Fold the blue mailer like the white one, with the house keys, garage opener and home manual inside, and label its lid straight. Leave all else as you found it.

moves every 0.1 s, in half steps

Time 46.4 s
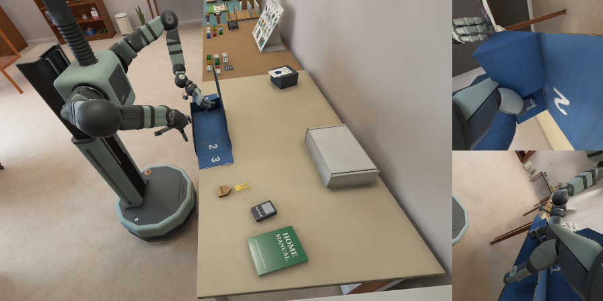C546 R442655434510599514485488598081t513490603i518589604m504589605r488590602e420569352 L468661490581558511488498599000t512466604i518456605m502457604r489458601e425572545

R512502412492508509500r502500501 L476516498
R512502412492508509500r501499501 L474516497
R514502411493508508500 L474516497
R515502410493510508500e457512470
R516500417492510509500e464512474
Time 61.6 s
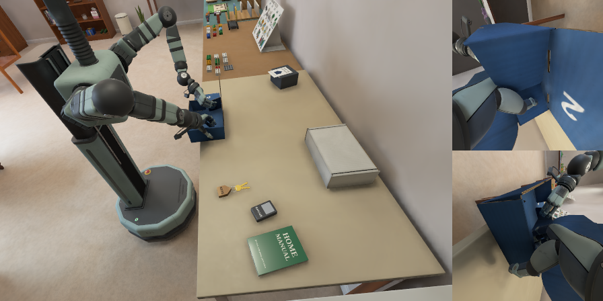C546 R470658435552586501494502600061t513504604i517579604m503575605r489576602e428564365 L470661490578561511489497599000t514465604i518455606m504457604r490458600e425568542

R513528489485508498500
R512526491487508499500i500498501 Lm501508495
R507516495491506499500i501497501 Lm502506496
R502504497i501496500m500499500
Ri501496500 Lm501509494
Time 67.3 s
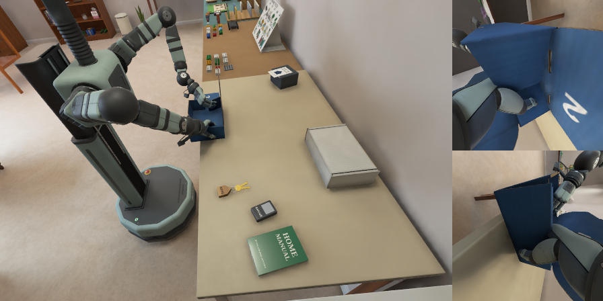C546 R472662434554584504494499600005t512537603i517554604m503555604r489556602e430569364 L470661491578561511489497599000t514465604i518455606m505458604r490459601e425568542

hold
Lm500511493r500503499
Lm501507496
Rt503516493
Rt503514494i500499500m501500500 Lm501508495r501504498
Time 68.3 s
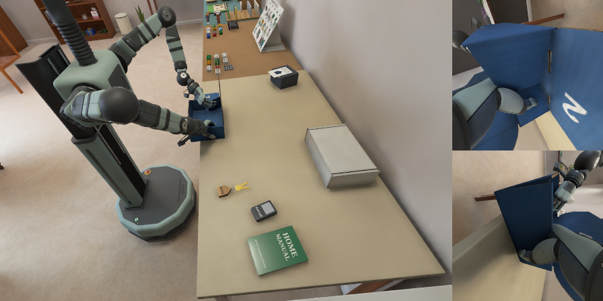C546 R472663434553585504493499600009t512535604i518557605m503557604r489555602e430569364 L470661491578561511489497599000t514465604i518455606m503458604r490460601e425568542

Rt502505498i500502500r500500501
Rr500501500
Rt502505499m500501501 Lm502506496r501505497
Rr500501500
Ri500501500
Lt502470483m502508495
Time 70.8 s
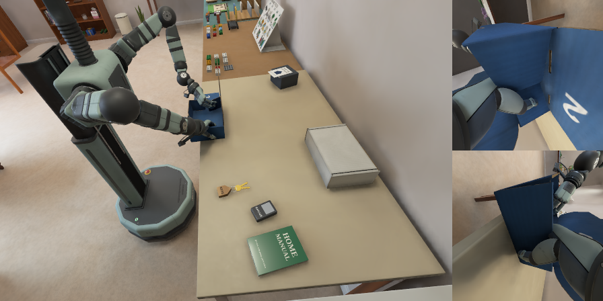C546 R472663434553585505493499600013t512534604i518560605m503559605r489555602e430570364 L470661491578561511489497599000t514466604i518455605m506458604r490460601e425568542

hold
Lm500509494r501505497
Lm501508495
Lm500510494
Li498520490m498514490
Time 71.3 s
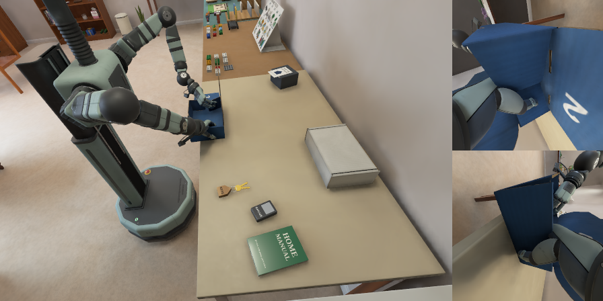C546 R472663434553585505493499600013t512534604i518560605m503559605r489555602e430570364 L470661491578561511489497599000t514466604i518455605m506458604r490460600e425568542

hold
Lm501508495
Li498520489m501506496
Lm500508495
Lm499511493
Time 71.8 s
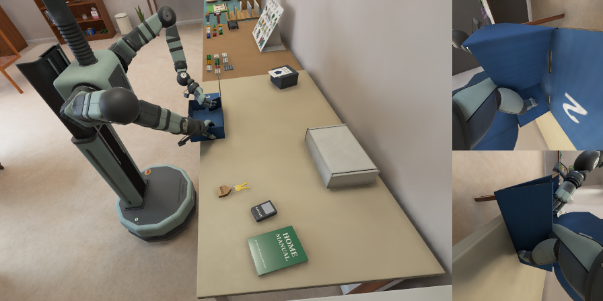C546 R472663434553585505493499600013t512534604i518560605m503559605r489555602e430570364 L470661491578561511489497599000t514466604i518455605m503458604r490460600e425568542

Lm501507496
Lm502504498
Lm501507496
Lm500508495
Lt501476488i498515493m500507496r501504498
Lt500491497i499505498m500502499r500501499
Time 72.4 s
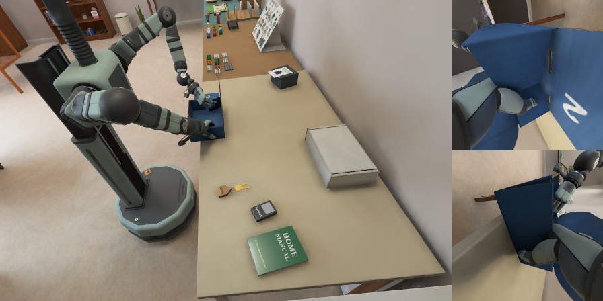C546 R472663434553585505493499600013t512534604i518560605m503559605r489555602e430570364 L470661491578561511489497599000t514466604i519455605m502458604r490460601e425568542

Lt500501500i499500500m502499500r500499500
Li499499500m501499500
Lm500499500r500499500
Lt500500499i500499500m500499500r500499500
Lt500502500i501497500m500497500r500497500
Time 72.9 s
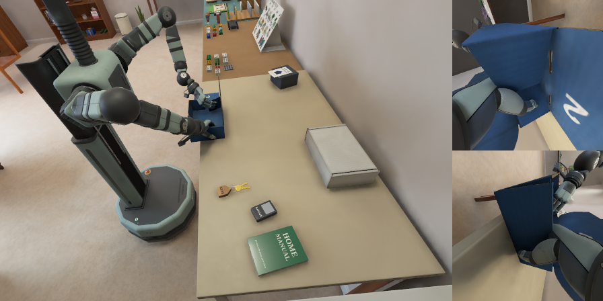C546 R472663434553585505493499600012t512534604i518560605m503559605r489555602e430570364 L470661490578561510489497599002t514468604i518453606m503456604r490458601e425568542

Lt499506500i500493499m500493500r500492500
Lt499511500i500491499m500489501r500488501
Lt499515500i500489500m500487501r500486501
Lt499512500i500489500m500487501
Lt499510500i500489500m500488500r500487501
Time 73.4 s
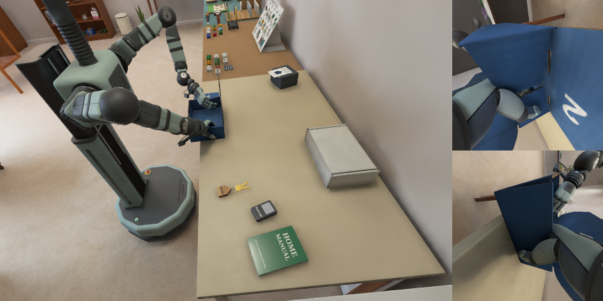C546 R472663434553585505493499600012t512534604i518560605m503559605r489555602e430570364 L470661490578561510489497599029t513483604i518441605m503441605r490444602e425568542

Lt500509500i499489500m500488500r499486501
Lt500510500i499489500m500489500r499485500
Lt500509500i500491500m500491500r500489500
Li500495500
hold
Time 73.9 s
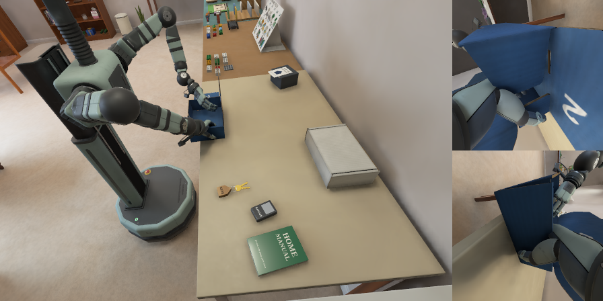C546 R472663434553585505493499600012t512534604i518560605m503559605r489555602e430570364 L470661490578561510489497599057t512495604i518426605m503426605r490425602e425568542

hold
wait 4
L501500498
L500502496
hold
L501500498
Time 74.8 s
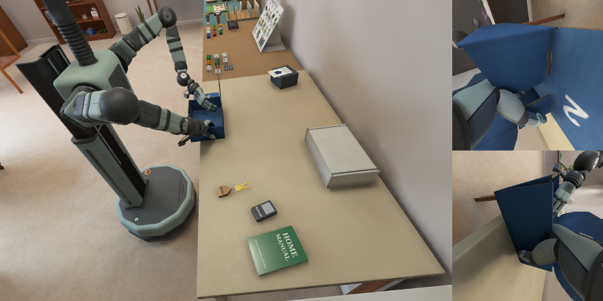C546 R472663434553585505493499600012t512534604i518560605m503559605r489555602e430570364 L470661490578561510489497599058t512496604i518425605m503425605r490425602e425568542

hold
L500500500
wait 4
R499518495t502508498i500498500m500499500 L485488503t500502500i500498500m500498500r500498500
R498510496t503518492i500492498m500496498 L467474509499500502500t500506500i500494500m500494500r500494500
R498502499t505528484i499486496m500493497r500498499 L458460513499500506500t500509500i500491500m500491500r500491500
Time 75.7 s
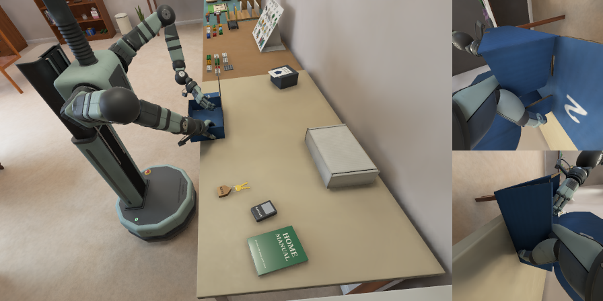C546 R472663434553585504493500600008t512536603i518557604m503558605r489556602e430569364 L467658491578562510489497599063t512498604i518423605m503423605r490422603e423566544

R499498502t505530481i499486495m500492497 L455452513498500515500t500510499i500491500m500489500r500489500
R497496501t505529482i499487496r501494498 L459448511495500525500t500509499i500494500m500490500r500491500
R502496501t505528483i500487496 L466446510494498534500i500495499m500494500
R518498501 L472448512495498536500
R536500502501502498500 L473454514493496535500
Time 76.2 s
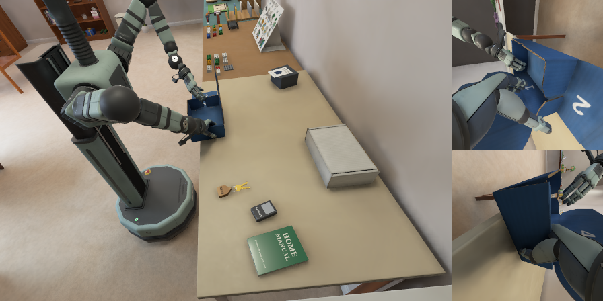C546 R474662434554584504492501600004t512539603i517555604m503556604r490557602e430569365 L457645494561579507489499599081t512510603i518412605m503411605r490410603e407543540

R546500504 L468472532485494533500
R548500505501502498500 L460488549478494529500
R543500506 L454498556476494525500
R533498503503502499500 L452498555476494525500
R516500496516500500500e500532477 L454498552476494525500
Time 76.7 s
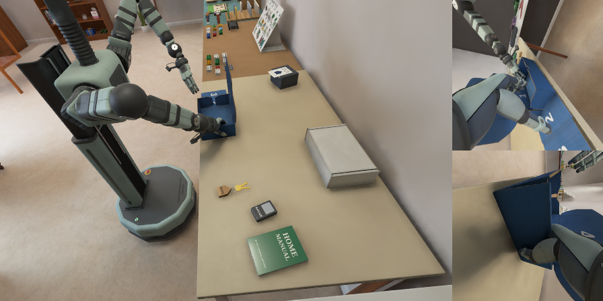C546 R486662435554584503494500600004t513539603i518555604m503556604r490556602e434570369 L445641506537593493482514597081t512510603i518411604m503411605r490410603e392541551

R503502490532500500500 L455500550476492525500
R499502486538500501500 L460504549474492522500e478522534
R499504486537500500500 L469510549472494516500e500528528
R500504488537500500500t504525485i499488496r500495499 L479518548468492511500e508544537
R501504491534500501500t504526484i499487496 L487522546465492508500e499562553
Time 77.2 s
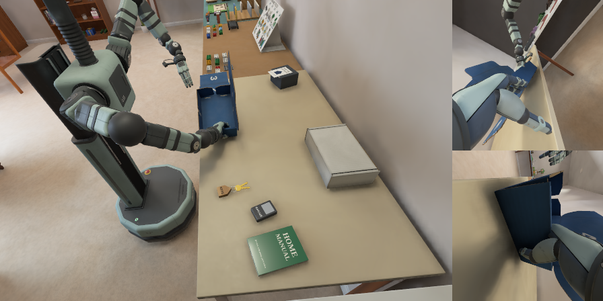C546 R487663433552580530494468595004t513539603i517555604m503556604r490556602e430584358 L435643518522593470471536589081t512511603i518411604m503411605r490410603e387549561

R499502495522500499500t504528482i500486495 L490522545466492503500
Rr500495498 L490522541468492503500
Rt503526485i500487496r500495499 L493514524481494501500
Rt502520490i499491497m501496499r500497499
L499498497500500500500
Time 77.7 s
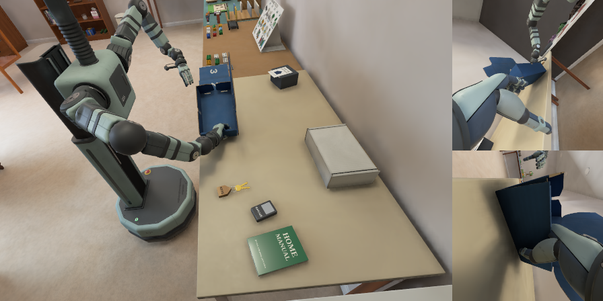C546 R487663433552577537494460591004t513539603i517555604m503556604r489555602e430588356 L433647526522585452465553577081t512511603i518411604m503411605r490410603e383563572

Rr500496499
hold
hold
hold
R498498499 L497498501
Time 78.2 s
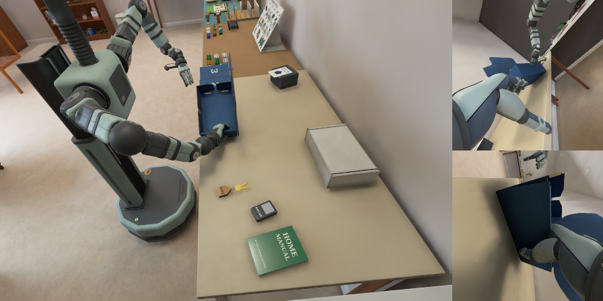C546 R487663433552577537494460591005t513539603i517556604m504556604r489555602e430588356 L434647526522585452465553577081t512511603i518411604m503411605r490410603e383563572

hold
hold
hold
L532520493495504497500
L565538487489508496500
L579530495490506497500
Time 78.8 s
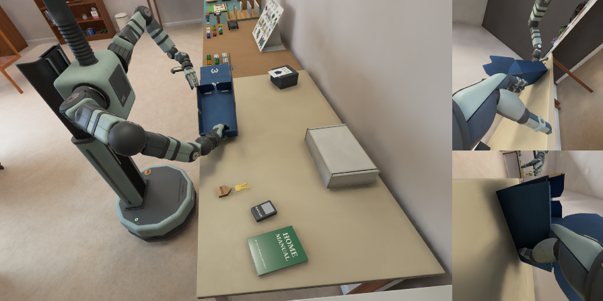C546 R487663433552577537495460591005t513539603i517556604m504556604r489555602e430588356 L443653524521582446469558576081t512511603i518411604m503411605r490410603e386572575

R497498501502500501500 L577510503495504497500
L575498502
R497498498 L573494501500502500500
Rt502524487i500489497m500495499r501496499 L573494501
R500498500498500499500t501522488 L569496501501502498500
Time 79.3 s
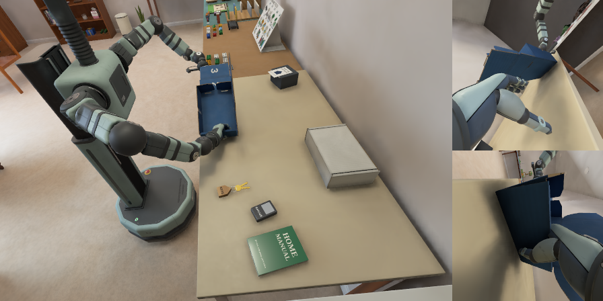C546 R487663433552577537495460591004t513539603i517556604m504556604r489555602e429588355 L464653526520581445472558576081t512511603i518411604m503411605r490410603e397583574

R498498503487502499500t501520489i500490497 L542496499504502498500
R496496507477506500500 L514494496507502500500
R496494507470506499500m500496498 L500492496508504498500
R496496507469506498500t501522488m500495498 L499492495508504498500
R498498508470506499500 L499494495509502501500
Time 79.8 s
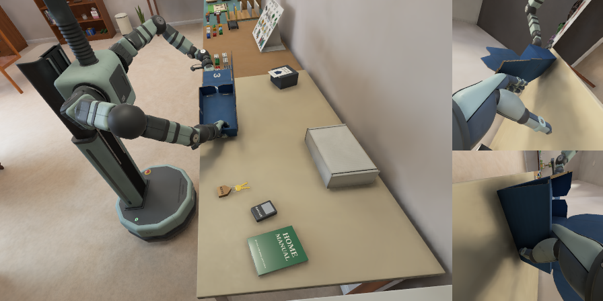C546 R486663434554583515499483598004t513539603i517556604m504556604r490554602e431579361 L468652525519584450474554580081t512511603i518411604m503411605r490410603e402583571

R499498506469508501500t501521489m500496499 L501494494509502501500
R499500506468508500500 L501492494510504499500
R498500508469506498500t501523487i500488497m500495499 L499492495510504499500
R498502508469506498500t502526484i500485495m500494498 L499492495509504501500
R497504505469506498500t502528482i500482494m500493497r500497499 L501492491510504499500
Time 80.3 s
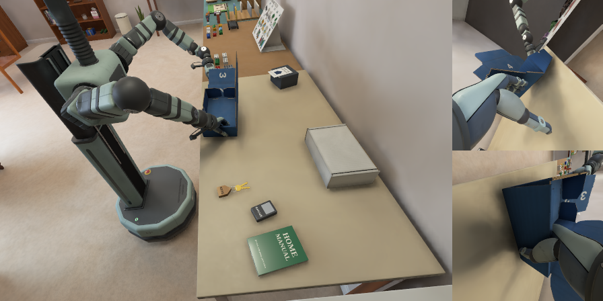C546 R487663435555583489504511599004t513540603i517557604m503556604r490553602e435568373 L469651524517588457477546586081t512511603i518411604m503411606r490410603e404577569

R498504503479504500500 L503482479519508499500m501498499
R498504499490502501500 L504474470528510500500
Rr500498500 L506470462532510500500
L506472462532510500500
L505474464532510497500m500497499
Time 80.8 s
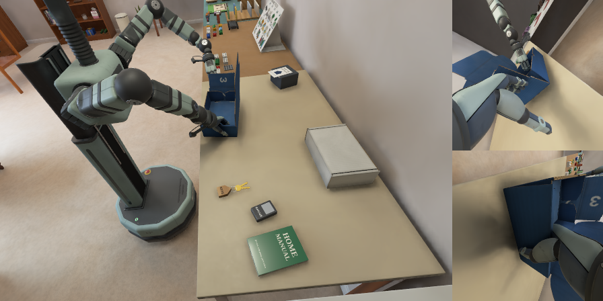C546 R487663435555582483505517598004t513540603i517557604m503555604r489553602e436565379 L470645517514597480485522596081t512511603i518411604m504411605r490410603e408561557

Rm501494498r500501500 L504476465531510495500
L503476463531510495500e510448439
L502480464530508496500e509456441
Rt501528482r500497499 L501488478518506497500m500498500
L501494491505502499500
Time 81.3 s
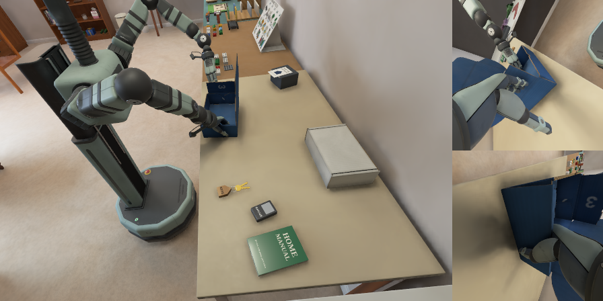C546 R487663435555582483506517598004t513539603i517556604m504555604r489554602e436565379 L472640511517598501493500600081t512511603i518413605m504410605r490410603e410548542

hold
L498500499500500500500i500498499
L499500497i500498499
Lm499498500
R498502499497502501500
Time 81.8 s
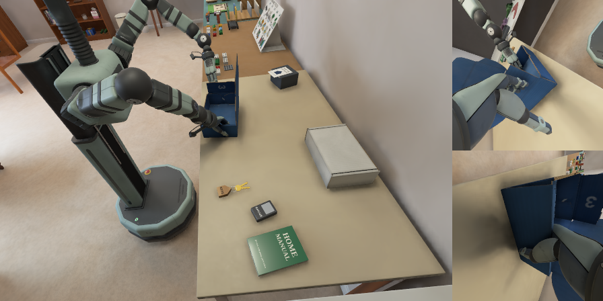C546 R487663435555582482506518598004t513539603i517556604m504555604r489554602e436565379 L472640510517598501493500600081t512511603i518414605m504411606r490410603e410548542

R497502501496504500500 Li500497499
R497502501496504500500
R497502501495502501500 Lm500498499
hold
hold
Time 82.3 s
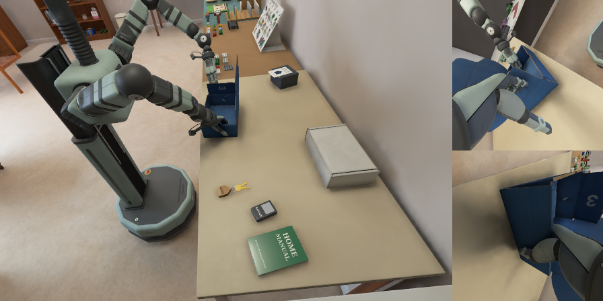C546 R487663435554581478508521597004t513539603i517556604m504555604r489554602e436564382 L472640511517598501493500600081t512511603i518413605m503411605r490410603e410548542

R498502499500502500500 Li500497499
hold
Li500497499
L500498496t500499500i500501500m500501499r500501500
L513496485499506497500t500496501i500505500m500505500r500505500
L529492473500512496500t500493501i500508500m500508500r500508500
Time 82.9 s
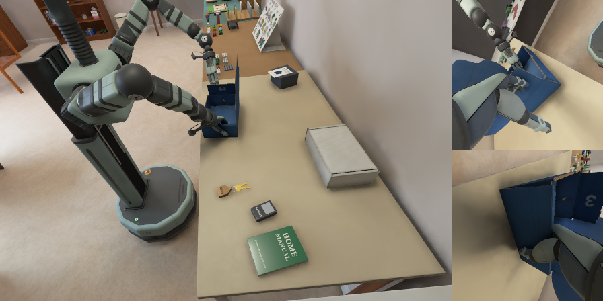C546 R487663435554581478508521597004t512539603i517556604m504555604r489554602e436564382 L474640509518598501496500600080t512508604i518416605m503416605r490414603e411548541

L537492468501516494500t500491501r500510499
L536494465500514493500i500506500m500505500r500509499
L527500462499510490500t500495500i500504500m500504500r500504500
L514508460500506488500t500499500m500501500r500503500
L508518458500504484500t500492501i500503501m500502500
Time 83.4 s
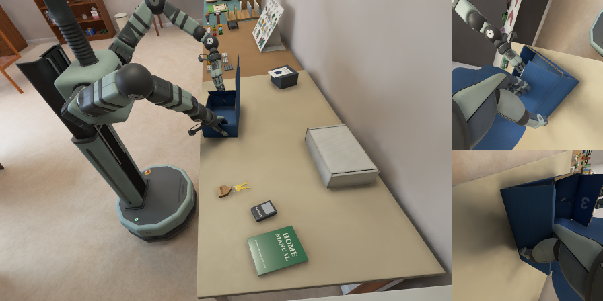C546 R487663435554581477509522597004t512539603i517556604m504555604r489554602e436564382 L482640499527596498506500600061t513500604i518428605m503424605r490423602e417551536

L506528462500502484500t500497500i500496500m500501500
L504538470498500483500m500501500
L506542478498498483500i500492500
L510546487499498481500
L512546495499500481500i500496500
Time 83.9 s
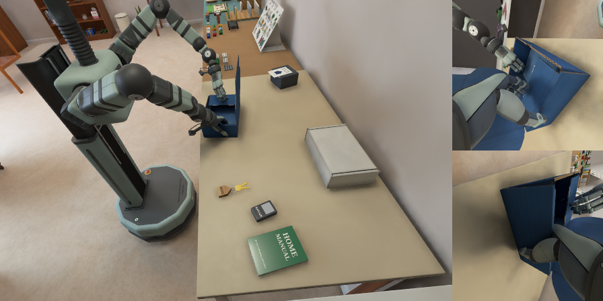C546 R487663435554581477509521597004t512539603i517556604m504555604r489554602e436564382 L485651493543590497506500600060t513496605i517422606m503425605r490424602e422555533

L514546504499500481500
L516544509501498482500
L515536511506496490500i500501500
L515528511510494494500i500503500
Rt500528482m500494499 L513526510514492496500
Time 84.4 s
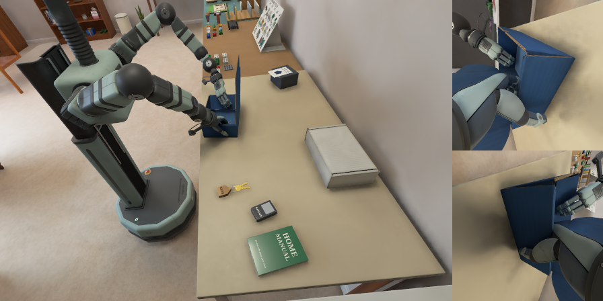C546 R487663435554581477509521597004t512539603i517556604m504555604r489554602e436564382 L489661495552585503503495600061t513496604i517421605m503425605r490424602e427562532

L511524509514492499500i501505500
L507516504509494501500
Li501504500
Li500504500
hold
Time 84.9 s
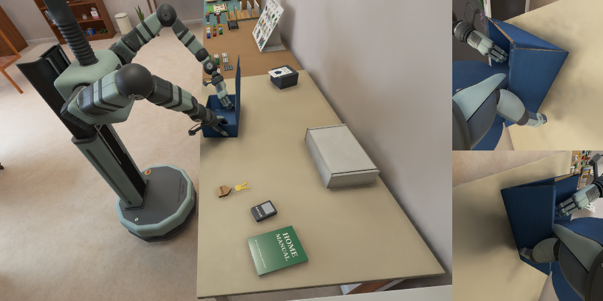C546 R487663435554581477509521597004t512539603i517556604m503555604r489554602e436564382 L491663496552585509500490599060t513497604i518424605m503425605r490424602e428563529

Lm500502500r500502500
Li500502501m500505500r500505500
Lr500505500
Lm500505500r500505500
Lt501486500i499509500m500503500
Lt502472497i499517499m500506499
